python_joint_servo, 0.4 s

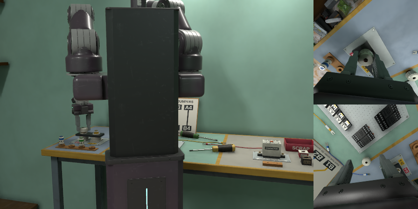R joints -28 34 37 91 1 18 -10, 386 -15 138, 0 0 -100, -61 80 0, 72. L joints 6 46 42 76 0 16 -168, 442 228 63, 0 0 -100, 32 -95 0, 41. Torso joints 835. Base. Camera -1146 122 416, 98 -16 -15, -16 -99 -1
right.servo_j([-0.487, 0.594, 0.639, 1.595, 0.013, 0.309, -0.176])
right.gripper.move(0.072)
left.servo_j([0.101, 0.807, 0.731, 1.328, 0.007, 0.274, -2.926])
left.gripper.move(0.041)
torso.move(0.835)
base.move(0.000, 0.000, 0.000)

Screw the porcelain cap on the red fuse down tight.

left.servo_j([0.095, 0.810, 0.730, 1.320, -0.024, 0.288, -2.383])
left.gripper.move(0.056)
